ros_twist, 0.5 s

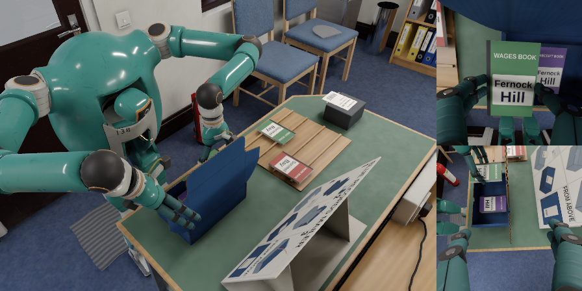R 555 -151 238, -1 50 -87, 100 0 -1, 126, tips 0 -75 146, 12 74 147, -12 74 147. L 458 100 115, 13 0 -99, 0 -100 0, 76, tips 0 50 146, 12 -43 147, -12 -43 147. Base. Camera 971 -379 847, -53 49 -69, 70 71 -4

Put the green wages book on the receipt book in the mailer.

right_twist: {linear: {x: 0.001, y: 0.000, z: 0.000}, angular: {x: 0.00, y: 0.00, z: 0.00}}
right_gripper: {position: 0.126}
right_thumb: {thumb_x: 0.000, thumb_y: 0.000, thumb_z: 0.000}
right_index: {index_x: 0.000, index_y: 0.000, index_z: 0.000}
right_middle: {middle_x: 0.000, middle_y: 0.000, middle_z: 0.000}
left_twist: {linear: {x: 0.013, y: -0.180, z: -0.004}, angular: {x: 0.00, y: 0.00, z: 0.00}}
left_gripper: {position: 0.061}
left_thumb: {thumb_x: 0.000, thumb_y: 0.000, thumb_z: 0.000}
left_index: {index_x: 0.000, index_y: 0.000, index_z: 0.000}
left_middle: {middle_x: 0.000, middle_y: 0.000, middle_z: 0.000}
cmd_vel: {linear: {x: 0.000, y: 0.000}, angular: {z: 0.000}}
